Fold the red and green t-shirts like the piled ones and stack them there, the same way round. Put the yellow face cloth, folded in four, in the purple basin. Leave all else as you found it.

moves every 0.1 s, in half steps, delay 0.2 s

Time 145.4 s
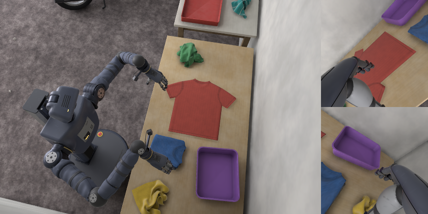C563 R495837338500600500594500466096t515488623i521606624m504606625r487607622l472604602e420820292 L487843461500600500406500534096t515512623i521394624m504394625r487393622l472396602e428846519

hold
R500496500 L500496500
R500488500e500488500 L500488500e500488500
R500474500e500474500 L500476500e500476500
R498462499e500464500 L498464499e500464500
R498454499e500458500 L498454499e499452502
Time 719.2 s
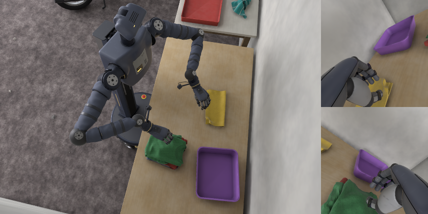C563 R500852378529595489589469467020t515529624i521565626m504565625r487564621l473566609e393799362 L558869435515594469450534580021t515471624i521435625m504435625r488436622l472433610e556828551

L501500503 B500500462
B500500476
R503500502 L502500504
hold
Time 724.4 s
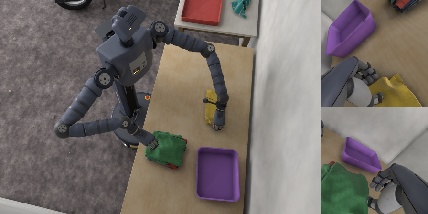C563 R483852370527595485583469454020t515529624i521565626m504565625r487564621l473566609e371799372 L584895418501600507513493599030t515476624i521431625m504430625r488431622l472429610e568815508

hold
L500504500
hold
L499506502t500499500
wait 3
Lt501495500i500505500m500504500r500506500l500505500
L501504503
L501504505t500495500i500505500m500504500r500506499l500505500
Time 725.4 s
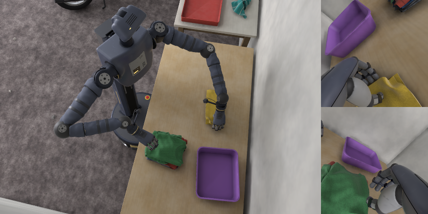C563 R483852371527595485583469454020t515529624i521565626m504565625r487564621l473566609e371799372 L583896418501600507513493599030t515476624i521431625m504430625r488431622l472429610e568816508

Lt500495500i500505500m500504500r500506499l500506500
L500506504t500495500i500505500m500504500r500506500l500506500
L500506504t500495500i500505500m500505500l500506500
L501506505t500494500i500506500m500505500r500505500l500506500
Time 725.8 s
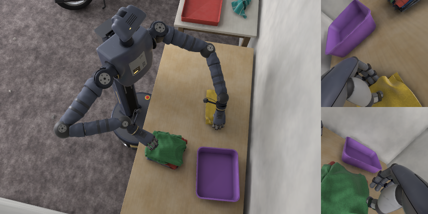C563 R483852371527595485583469454020t515529624i521565626m504565625r487564621l473566609e371799372 L584895418501600507513493599022t515473625i521436625m504435625r488438621l472435610e568815509

L501506505t500493500i500506500m500505500r500506500l500506500
L501506505t500493500i500506500m500505500r500506500l500506500
L501506505t500494499i500507499m500505500r500506500l501506500
L501508505t500497499i500507499m500506500r500506499l501506499
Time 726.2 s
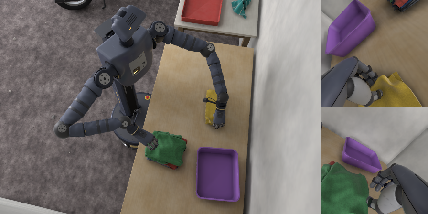C563 R483852371527595485583469454020t515529624i521565626m504565625r487564621l473566609e371799372 L584895419501600507513493599013t515469625i521443626m504441625r488444622l472443610e568815509

Lt500498499i500507499m500507499r500505499
Li499507498m500507499
Lm500508499r500502500l500501500
Lm500507499
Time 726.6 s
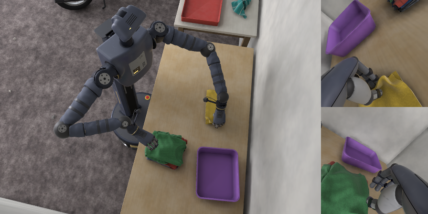C563 R483852371527595485583469454020t515529624i521565626m504565625r487564621l473566609e371799372 L584895420501600507513493599007t515468625i522448626m504445627r487451622l473450609e569815510

Lt502487497i500504499m501504498
Lt503473491i499511495m501506495
Lt505461484i498517492m501509494
Lt506460481i496519490m501510494
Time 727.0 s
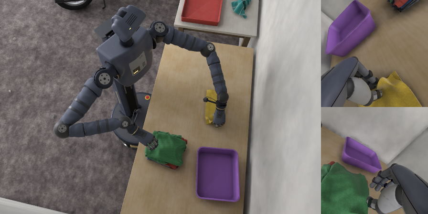C563 R482852371527595485583469454020t515529624i521565626m504565625r487564621l473566609e371799372 L584895420501600507513493599004t514470625i521453624m503450627r487453622l473451609e569815510

hold
Lm501511494
hold
hold
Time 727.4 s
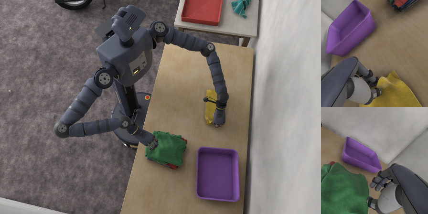C563 R483852371527595485583469454020t515529624i521565626m504565625r487564621l473566609e371799372 L584895420501600507513493599000t514466625i522452625m505449626r487453622l473451609e569815510

Lt506462482
L502500501
L501498503
L501494505499500502500
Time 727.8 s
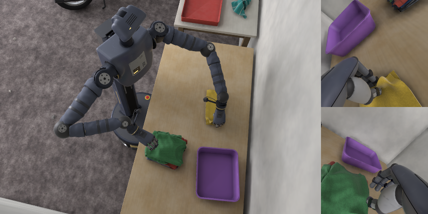C563 R483852371527595485583469454020t515529624i521565626m504565625r487564621l473566609e371799372 L584895420501600507513493599000t514465625i522451625m503449626r487453622l473451609e569815510

L500484507497500501500m502511494
L501474510497500501500
L501468510497500501500
L502468508497500501500
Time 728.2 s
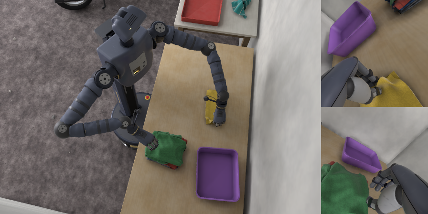C563 R483852370527595485583469454020t515529624i521565626m504565625r487564621l473566609e371799372 L584893421501600506513494599000t514465625i522451625m504450625r487453622l473451609e569814512

L500472507497500501500
L500478507
L501484505
L501490503499500502500
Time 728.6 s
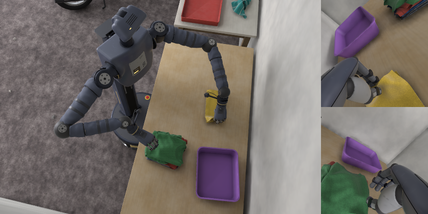C563 R483852370527595485583469454020t515529624i521565626m504565625r487564621l473566609e371799372 L584886423500600504513496599000t514465625i522451625m505449625r487453622l473451609e571812516

hold
L500500500500500500500
hold
hold
hold
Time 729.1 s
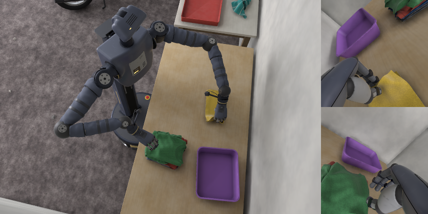C563 R483852370527595485583469454020t515529624i521565626m504565625r487564621l473566609e371799372 L584885423500600504513497599000t514465625i522451625m505449625r487453622l473451609e571811518

hold
L500494504498500499500
L500488507
L502480513496500500500
L502476517493500500500
L501472522492500502500
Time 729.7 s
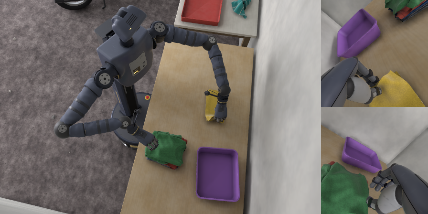C563 R483852370527595485583469454020t515529624i521565626m504565625r487564621l473566609e371799372 L584883424500600503513497599000t514465625i522451625m505449625r487453622l473451609e571810519

L501470526492500502500e503484539
L503472530490500501500
L503474530490500501500
L503480530490500501500
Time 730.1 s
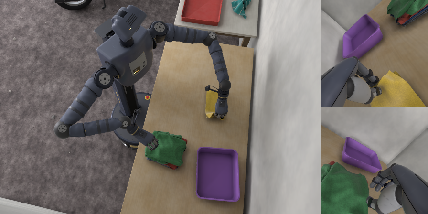C563 R483852370527595485583469454020t515529624i521565626m504565625r487564621l473566609e371799372 L585878427500600498513502599000t514465625i522451625m505449625r487453622l473451609e572808527

L504482533487500502500
L505484535487500502500
L505484535487500502500
L503488539487500502500
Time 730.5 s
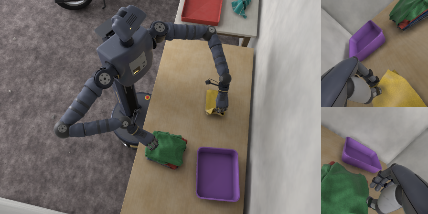C563 R483852370527595485583469454020t515529624i521565626m504565625r487564621l473566609e371799372 L585873434499599489513511598000t514464625i522450625m505449625r487453622l473451609e571807537

L504488540485500503500
L505492538485500503500
L504494533489500503500
L504496525492500502500
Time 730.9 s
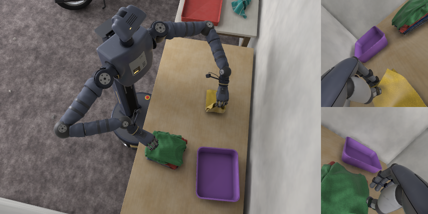C563 R483852370527595485583469454020t515529624i521565626m504565625r487564621l473566609e371799372 L587870442498598478513522597000t514464625i522450625m505449625r487453622l473451609e568807548

L502498517493500500500
hold
hold
L500500500
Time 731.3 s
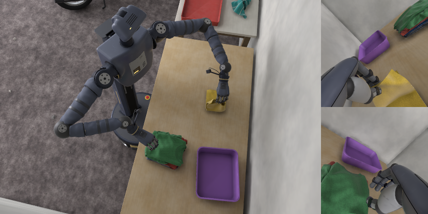C563 R483852371527595485583469454020t515529624i521565626m504565625r487564621l473566609e371799372 L587869448497596472513528595000t514464625i522450626m505449625r487453622l473451609e566808554

hold
hold
hold
hold
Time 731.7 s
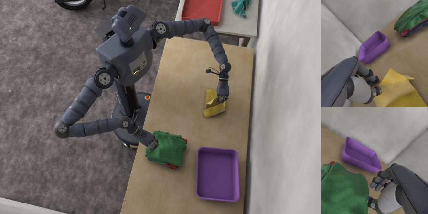C563 R483852370527595485583469454020t515529624i521565626m504565625r487564621l473566609e371799372 L587869448497596471513529595000t514464625i522450626m505449625r487453622l473451609e566808555

hold
hold
hold
hold
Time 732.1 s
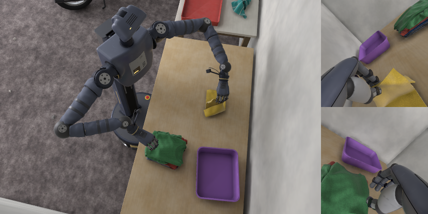C563 R483852370527595485583469454020t515529624i521565626m504565625r487564621l473566609e371799372 L587869448497596471513529595000t514464625i522450626m505449625r487453622l473451609e566808555

hold
hold
hold
hold
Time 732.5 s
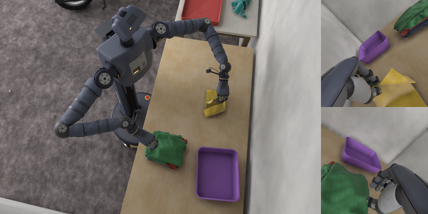C563 R483852371527595485583469454020t515529624i521565626m504565625r487564621l473566609e371799372 L587869448497596471513529595000t514464625i522450626m505449625r487453622l473451609e566808555

L500502507497500501500
L501502514495500501500
L505502524492500502500
L505504531489500503500
L504508537487502502500
